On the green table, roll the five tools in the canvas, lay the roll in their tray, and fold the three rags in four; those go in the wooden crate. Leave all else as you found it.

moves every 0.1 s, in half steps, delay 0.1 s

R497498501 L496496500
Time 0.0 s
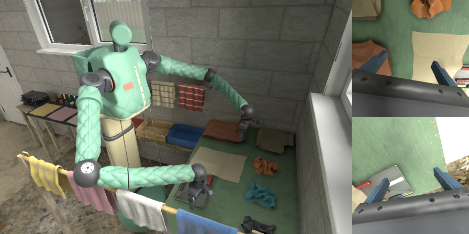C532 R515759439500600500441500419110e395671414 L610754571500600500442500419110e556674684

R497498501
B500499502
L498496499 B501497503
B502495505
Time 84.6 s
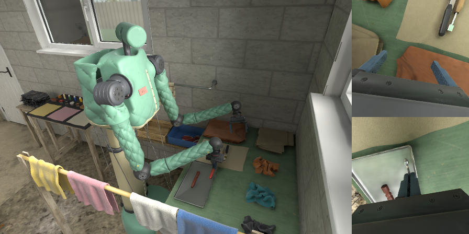C532 R552785527500600500592500461003e433757500 L613773610511591460408525529110e484754639

R553490569
R556490576
R558490582e579474534
R560492584e593466501
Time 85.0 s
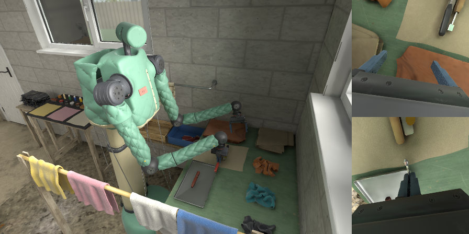C532 R564783542500600500592500461003e446753509 L613773610511591459408525529110e484754639

R561492581e601460487
R559492575e601456489
R553494573e589456510
R548494566e583454510
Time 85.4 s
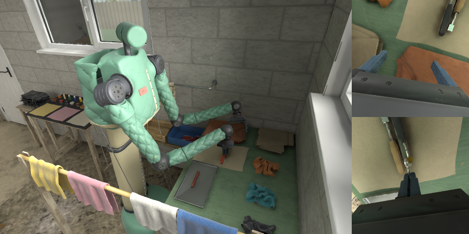C532 R575783557500600499592500461003e461747507 L613773610511591460408524529110e484754639

R539496560e572458514
R534504547e564462508
R527514538e556466507
R523524532e545470513
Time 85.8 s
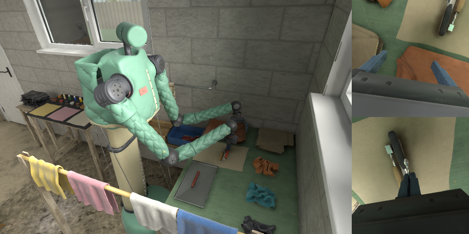C532 R585783570500600499592500461003e474739508 L613773610511591459408525529110e484754639

R519532528e539472515
R510522517e528480510
R503504503
hold
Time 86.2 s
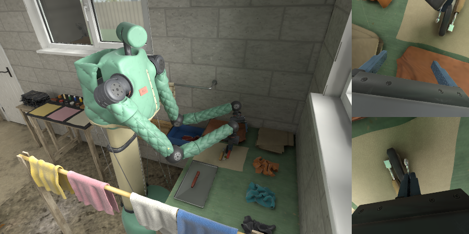C532 R589789575500600500592500461003e481735509 L613773610511591459408525529110e484754639

hold
hold
hold
R498508499
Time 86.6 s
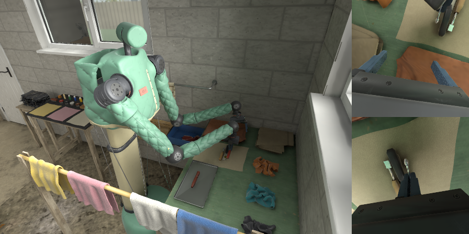C532 R589789575500600500592500461003e481735509 L613773610511591459408525529110e484754639

R501518498
R499524497
R498522499
R498522499
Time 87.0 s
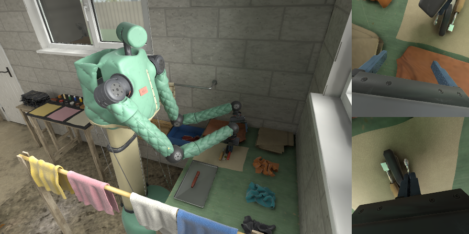C532 R589794575500600500592500461003e481735510 L613773610511591459408525529110e484754639

R498520499
R498510499
R498502499
hold
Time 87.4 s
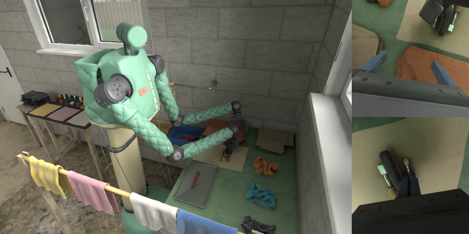C532 R590797575500600500592500461003e480735510 L613773610511591459408525529110e484754639

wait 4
R498494499
hold
hold
hold
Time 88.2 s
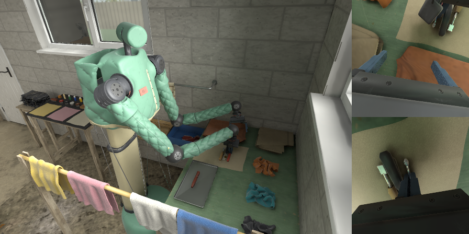C532 R590797575500600500592500461003e481735510 L613773610511591459408525529110e484754639

R496498498500500500510
hold
hold
R498496499
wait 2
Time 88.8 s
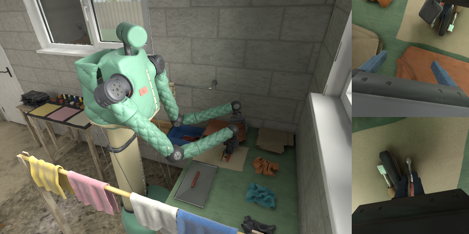C532 R590797575500600500592500461013e481735510 L613773610511591459408525529110e484754639

R498482499
R498468499
R498460499
R496460498
R492456492
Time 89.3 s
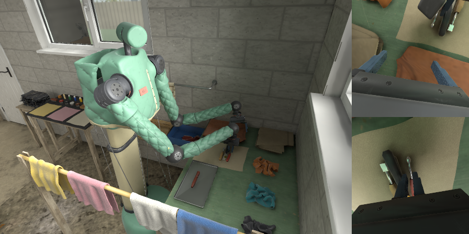C532 R590793575500600500592500461013e481735510 L613773610511591459408525529110e484754639

R488452486
R482450477
R477452473
R481468479
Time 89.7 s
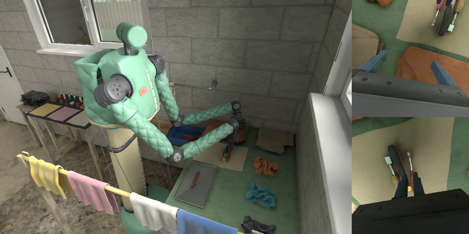C532 R587782572500600500592500461013e479736504 L613773610511591459408525529110e484754639

R491484492
hold
hold
hold
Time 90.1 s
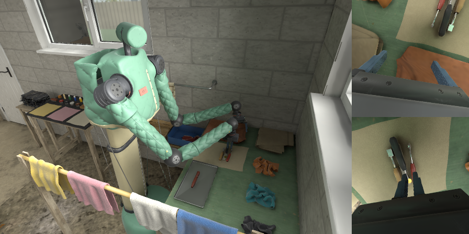C532 R586780570500600500592500461013e479737504 L613773610511591459408525529110e484754639

hold
hold
R493498495
R490498493503500499500
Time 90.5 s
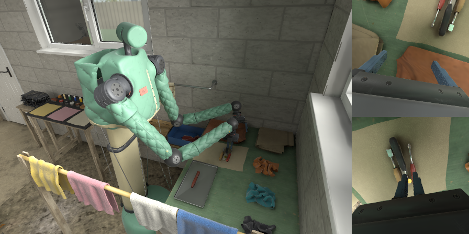C532 R586780570500600500592500461013e478737503 L613773610511591459408525529110e484754639

R484498491504498500500e488508508
R478498486504498500500e477514512
R470500483504496500500e469520511
R465502476504496500500e460524507
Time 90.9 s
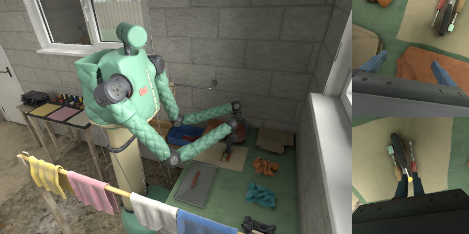C532 R583780568500600502593501462013e475739504 L613773610511591459408525529110e484754639

R461502470505498498500e451528507
R456504461505498498500e445530507
R448506454505498498500e437532505
R442506447504498500500e430532507
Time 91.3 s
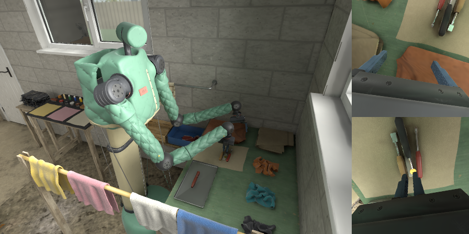C532 R576781562501600506593501464013e463746504 L613773610511591459408525529110e484754639

R437506438504500500500e423532508
R433508432503500499500e421530507
R429508426501500498500e416528508
R426508420e414524509
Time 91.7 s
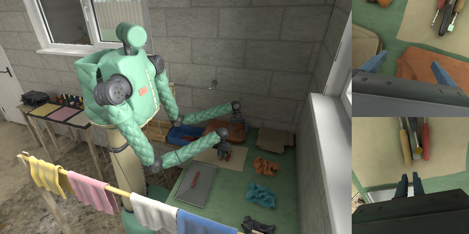C532 R563783550502600509594502465013e445753505 L613773610511591459408525529110e484754639

R419508415498502499500e412522508
R415506413e413518506
R413504415496502500500e414514507
R416502418493502501500e421510505
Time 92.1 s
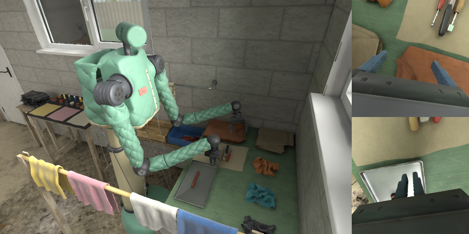C532 R545785531503600509593501464013e419759507 L613773610511591459408525529110e484754639

R418502423493502501500e428508506
R422500429493502501500e432504506
R426498435492502503500e439502504
R432496440494502504500e448500504
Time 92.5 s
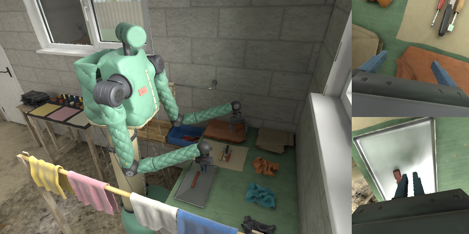C532 R528785516502600504593500462013e403760508 L613773610511591459408525529110e485754639

R443496451495502502500e459500504
R453496462495502502500e469498502
R464496472e478498501
R479496482497500501500e491500501
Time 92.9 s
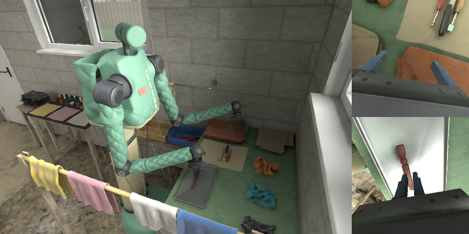C532 R518785507500600501592500461013e395760509 L613773610511591459408525529110e485754639

R490498493
R494498498
hold
hold
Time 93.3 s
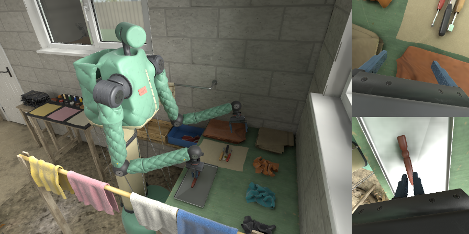C532 R515785505500600500592500461013e393760509 L613773610511591459408525529110e485754639

hold
R498498499
hold
R498500499
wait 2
R498498499
hold
R498498499500500500528
R498502499
